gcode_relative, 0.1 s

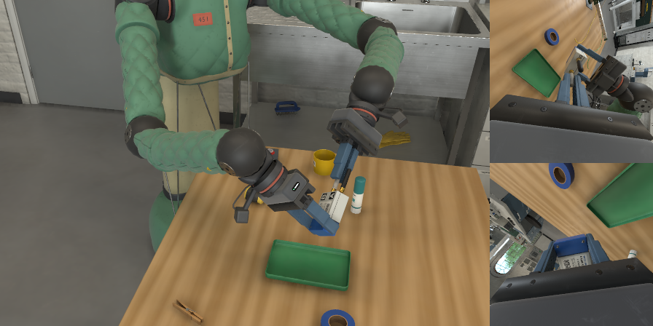R 1124 -265 156, 53 53 -66, -79 3 -61, 54. L 1065 -184 211, 43 -69 -58, -19 -70 68, 7. Camera 1659 -738 747, -73 42 -54, 50 87 0

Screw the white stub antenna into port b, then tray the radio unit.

T1 G91 G1 X0.0 Y0.0 Z0.0 A0.0 B0.0 C0.0 S44.4
T2 G91 G1 X0.0 Y0.0 Z0.0 A0.0 B0.0 C0.0 S22.1
